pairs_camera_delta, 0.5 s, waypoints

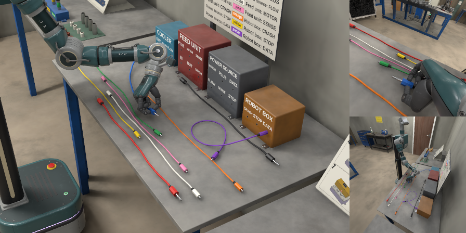R -83 -11 1725, 27 93 27, -78 37 -50, 3, tips 17 34 106, 18 60 108, 7 44 64, -10 41 57, -21 40 52. Base. Camera 989, 0 -82 -57

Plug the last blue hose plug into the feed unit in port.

position x=-42 y=-82 z=+64 rotation rx=+3.8 ry=-18.8 rz=-15.3 grip=-3 thumb thumb_x=+4 thumb_y=+22 thumb_z=-14 index index_x=+5 index_y=-23 index_z=-17 middle middle_x=+0 middle_y=+1 middle_z=-1 ring ring_x=+0 ring_y=+1 ring_z=-1 little little_x=+0 little_y=+2 little_z=-1
